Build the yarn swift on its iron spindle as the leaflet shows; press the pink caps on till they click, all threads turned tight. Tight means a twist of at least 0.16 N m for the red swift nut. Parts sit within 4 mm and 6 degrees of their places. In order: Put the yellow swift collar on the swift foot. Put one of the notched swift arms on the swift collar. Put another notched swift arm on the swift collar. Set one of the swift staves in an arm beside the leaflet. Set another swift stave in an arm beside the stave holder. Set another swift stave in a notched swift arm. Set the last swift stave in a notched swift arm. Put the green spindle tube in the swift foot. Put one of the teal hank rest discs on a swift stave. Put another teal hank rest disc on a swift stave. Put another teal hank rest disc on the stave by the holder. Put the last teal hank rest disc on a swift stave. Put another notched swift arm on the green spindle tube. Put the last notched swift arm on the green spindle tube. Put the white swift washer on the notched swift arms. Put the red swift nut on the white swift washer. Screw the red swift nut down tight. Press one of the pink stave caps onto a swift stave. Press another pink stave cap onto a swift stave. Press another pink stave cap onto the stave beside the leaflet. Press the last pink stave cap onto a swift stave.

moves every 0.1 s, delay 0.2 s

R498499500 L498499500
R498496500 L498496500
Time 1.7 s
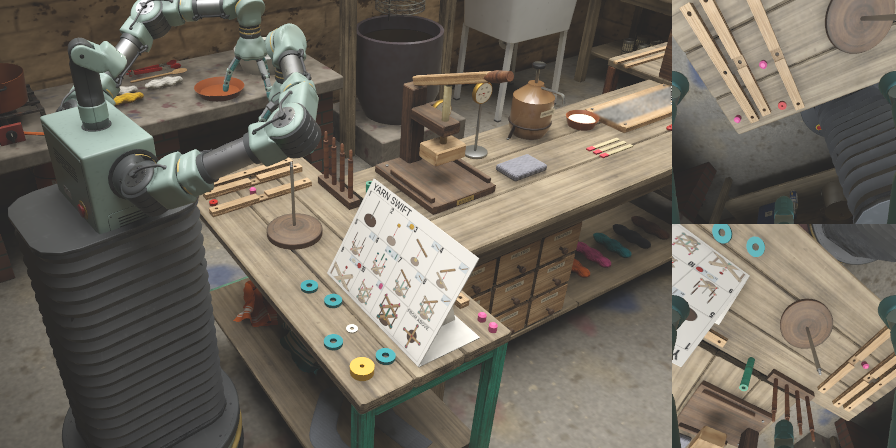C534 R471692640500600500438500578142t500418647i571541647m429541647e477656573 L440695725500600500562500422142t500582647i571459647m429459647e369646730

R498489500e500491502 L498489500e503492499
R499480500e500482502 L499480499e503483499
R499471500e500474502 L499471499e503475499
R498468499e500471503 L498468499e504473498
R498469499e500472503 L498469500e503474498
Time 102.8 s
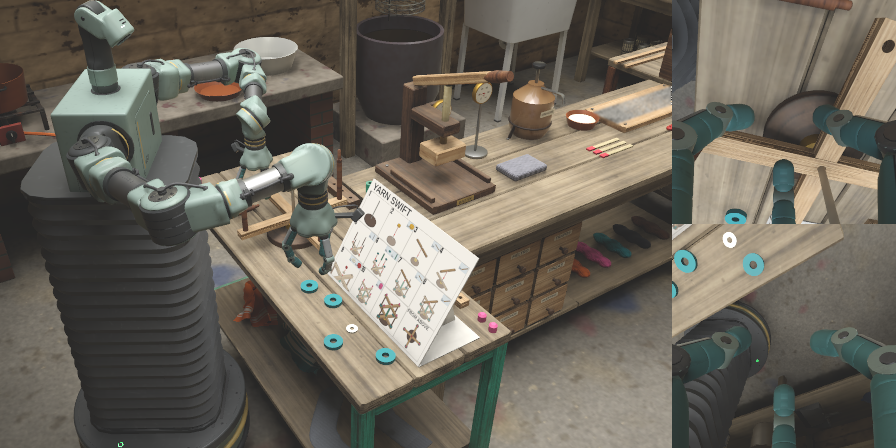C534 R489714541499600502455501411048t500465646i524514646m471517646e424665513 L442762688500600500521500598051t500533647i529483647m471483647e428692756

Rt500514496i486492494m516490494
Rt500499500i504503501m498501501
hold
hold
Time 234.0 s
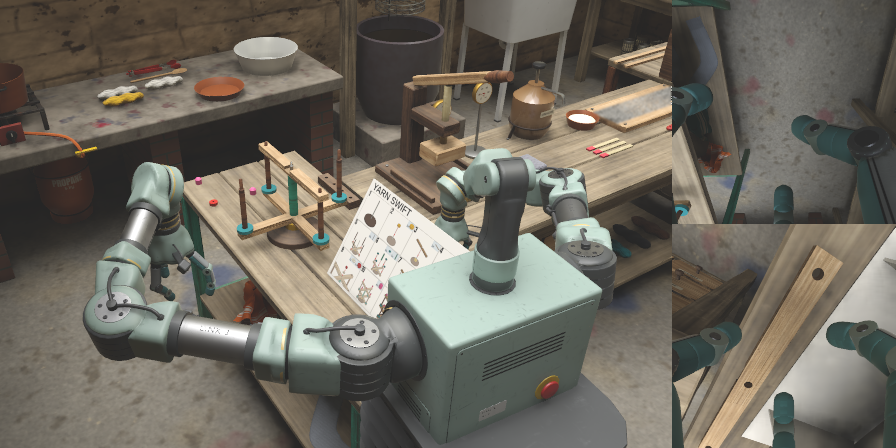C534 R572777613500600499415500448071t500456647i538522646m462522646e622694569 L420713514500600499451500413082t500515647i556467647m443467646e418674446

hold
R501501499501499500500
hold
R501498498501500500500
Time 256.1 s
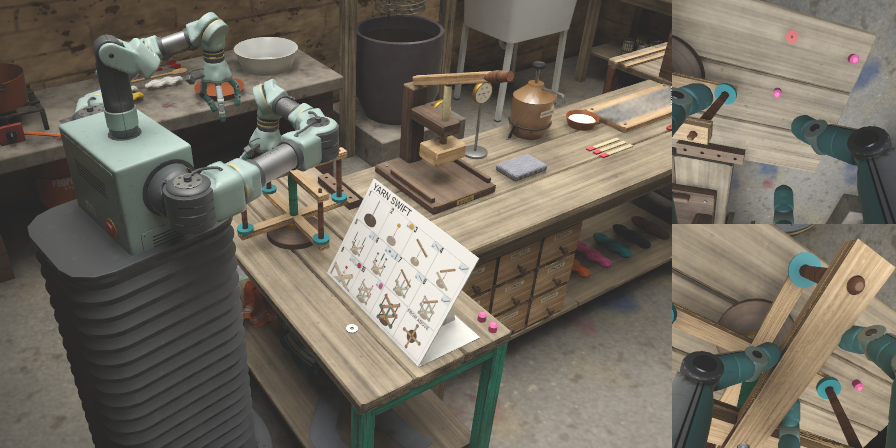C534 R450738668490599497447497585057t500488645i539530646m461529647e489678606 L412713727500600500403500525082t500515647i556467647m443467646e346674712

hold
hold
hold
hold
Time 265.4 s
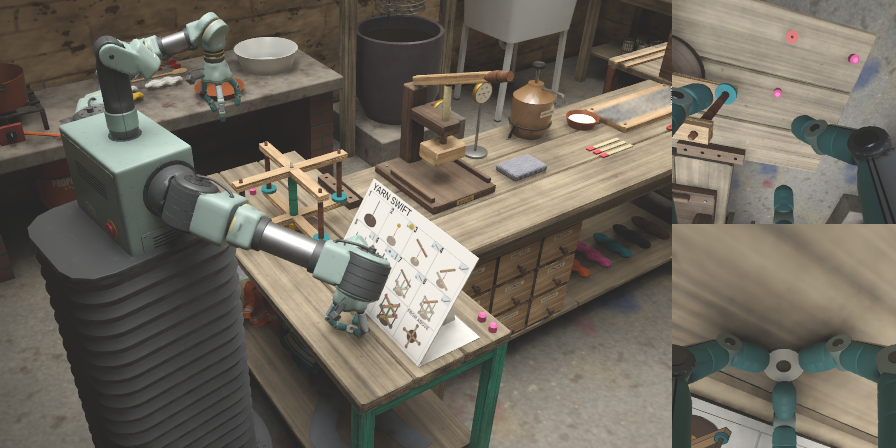C534 R509795574500600500447499585023t500480633i517510633m484510633e511702512 L412713726500600500403500525082t500515647i556467647m443467646e346674712

Rt500513490i481489485m518489484
Rt500519486i476486478m524487478
R499500500t500519487
hold
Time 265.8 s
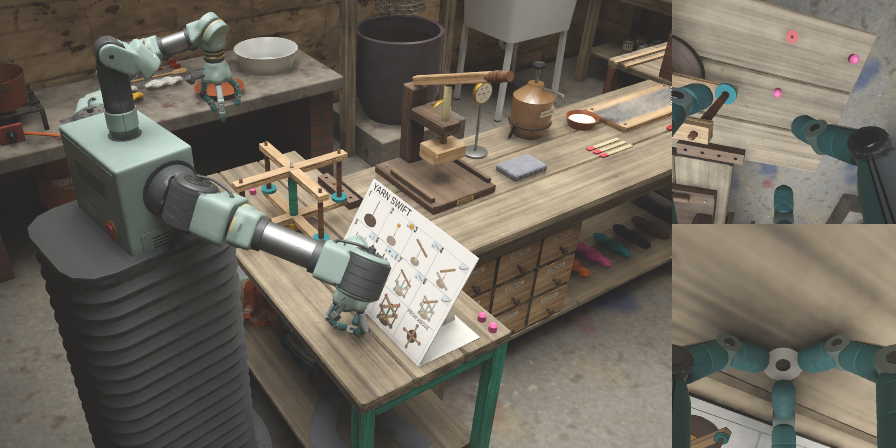C534 R509795574500600500447499585023t500480633i517510633m484509633e511703512 L412713726500600500403500525082t500515647i556467647m443467646e346674712

hold
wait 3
R499491499
R499481500
R499467502
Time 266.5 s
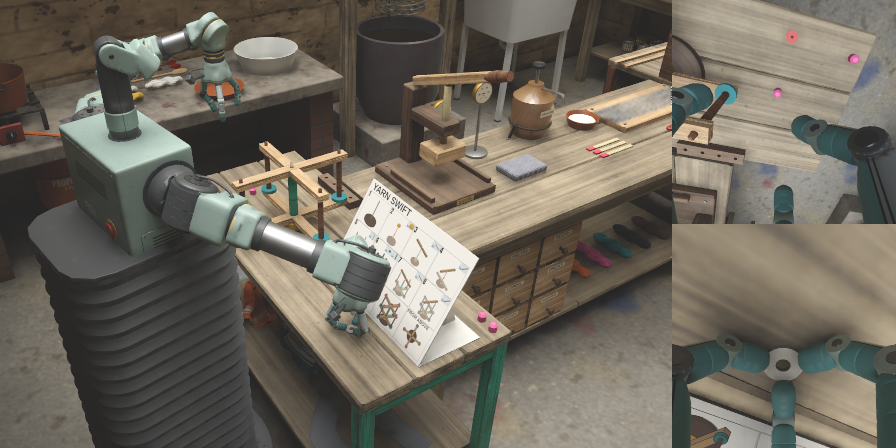C534 R509795574500600500447500585023t500480633i517510633m484509633e511702512 L412713726500600500403500525082t500515647i556467647m443467646e346674712

R497457506
R493447514
R489441522e509475515
R485439531
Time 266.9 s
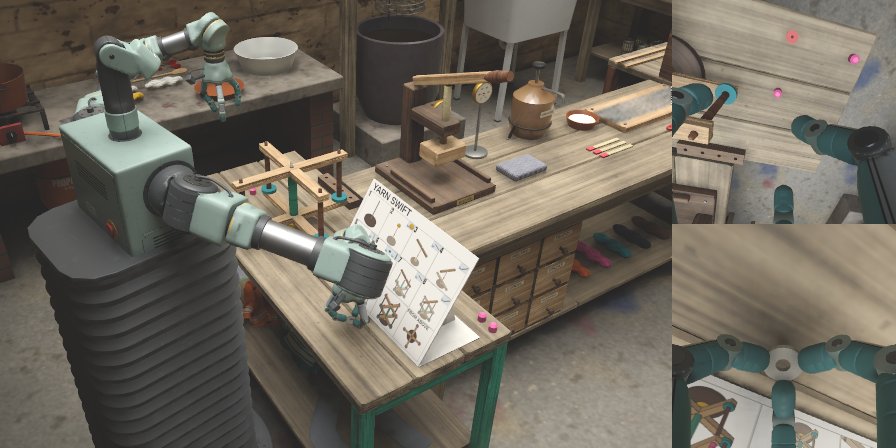C534 R508784576500600501447499585023t500480633i517510633m484509633e512697510 L412713726499600500403500525082t500515647i556467647m443467646e346674712

R482440537
R480444543
R478448547499500500500
R477452551
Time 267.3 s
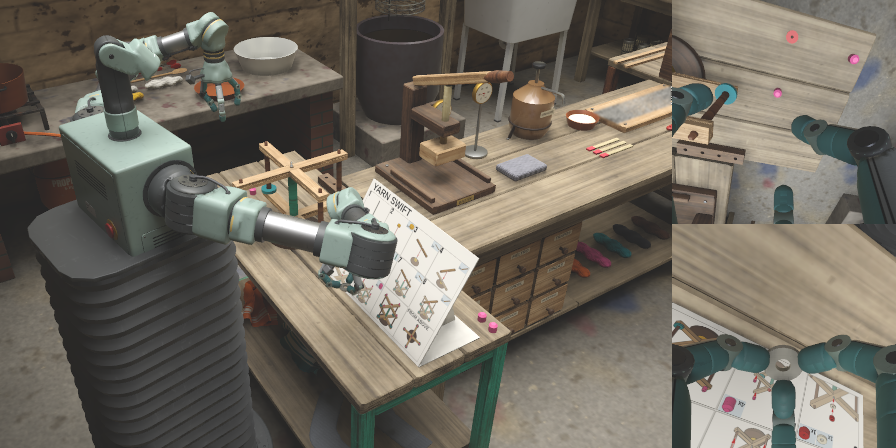C534 R503763587500600501447499585023t500480633i517510633m484509633e516688521 L412713726500600500403500525082t500515647i556467647m443467646e346674712

R476455553
R475458556
R474461557e496478567 Le502500500
R474464559
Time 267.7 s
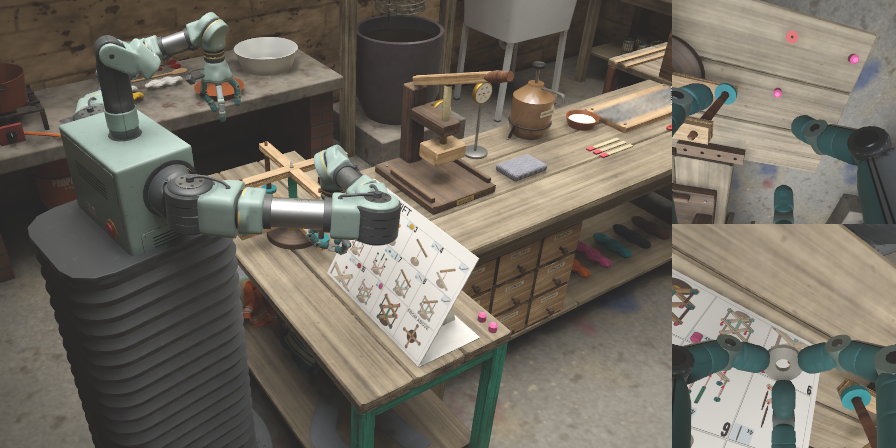C534 R496747605500600500447500585023t500480633i517510633m484509633e518681542 L412713727499600500403500525082t500515647i556467647m443467646e346674712

R475467560
R474470562
R474473563i477485478
R474476564
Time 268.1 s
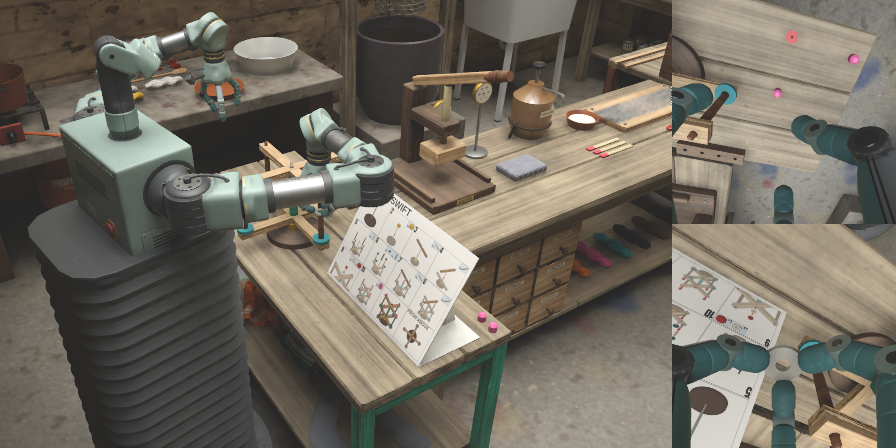C534 R487735626500600499447501585023t500480633i517510633m484509633e514674565 L412713727500600500403500525082t500515647i556467647m443467646e346673712

R475480564
R475484565
R475488565
R476493564
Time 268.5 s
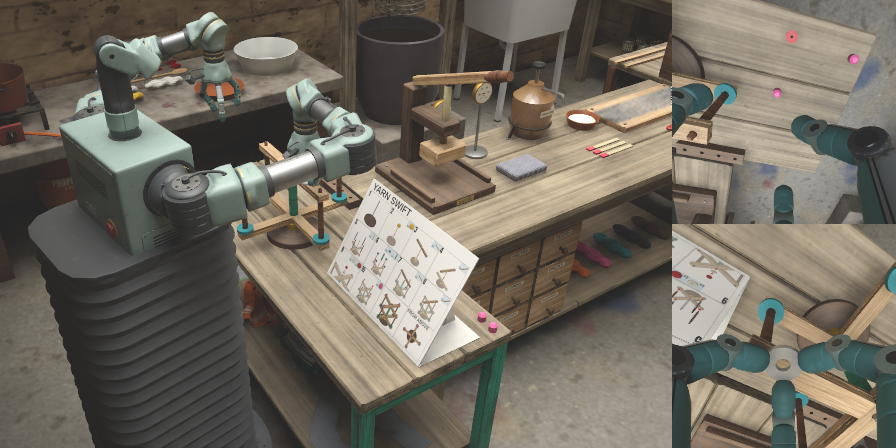C534 R478727650500600499447501585023t500480633i517510633m484509633e504669588 L412713727500600500403500525082t500515647i556467647m443467646e346673712

R478499560
R482506550
R487512538
R493517523
